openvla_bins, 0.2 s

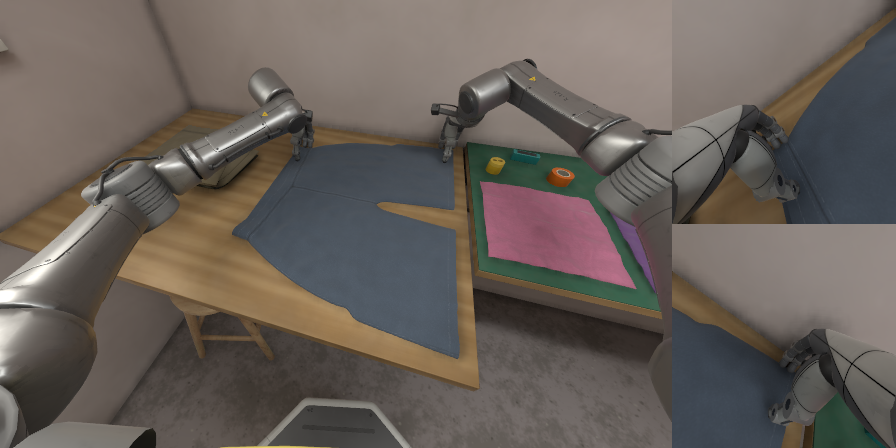R 330 -222 776, 0 67 74, 28 -71 65, 59, tips 12 13 134, 25 88 135, 6 88 135, -11 89 131. L -100 -227 782, 0 67 74, -28 71 -64, 59, tips 12 -13 134, 25 -89 135, 6 -89 135, -11 -89 131. Base. Head 3 48. Camera 1227, 0 -67 -74

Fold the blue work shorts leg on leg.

128 129 130 128 128 128 146 128 128 128 128 128 128 128 128 128 128 128 128 128 129 129 128 128 128 146 128 128 128 128 128 128 128 128 128 128 128 128 128 128 128 128 128
